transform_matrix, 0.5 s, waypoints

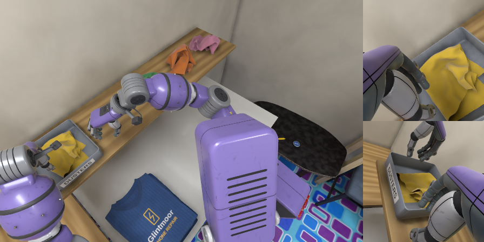R 550 27 1253, 8 11 -99, 61 78 14, 36, tips 15 21 124, 21 72 125, 4 72 125, -13 72 122. L 619 215 1242, 0 0 -100, -100 1 0, 27, tips 15 -26 124, 21 -67 125, 4 -68 125, -12 -68 122. Base. Camera 146 111 1826, 36 -42 -83, -76 -65 0
right matrix: -0.789 0.609 0.083 0.550 0.615 0.781 0.110 0.027 0.002 0.138 -0.990 1.253; gripper: 0.036; thumb: 0.015 0.021 0.124; index: 0.021 0.072 0.125; middle: 0.004 0.072 0.125; ring: -0.013 0.072 0.122
left matrix: -0.006 -1.000 -0.004 0.619 -1.000 0.006 -0.005 0.215 0.005 0.004 -1.000 1.242; gripper: 0.027; thumb: 0.015 -0.026 0.124; index: 0.021 -0.067 0.125; middle: 0.004 -0.068 0.125; ring: -0.012 -0.068 0.122
base: 0.000 0.000 0.000

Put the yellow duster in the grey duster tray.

right matrix: -0.788 0.609 0.085 0.550 0.615 0.780 0.112 0.027 0.002 0.141 -0.990 1.253
left matrix: -0.191 -0.966 0.173 0.639 -0.982 0.188 -0.033 0.156 0.000 -0.177 -0.984 1.196; gripper: 0.035; thumb: 0.015 -0.022 0.124; index: 0.021 -0.072 0.125; middle: 0.004 -0.072 0.125; ring: -0.012 -0.073 0.122
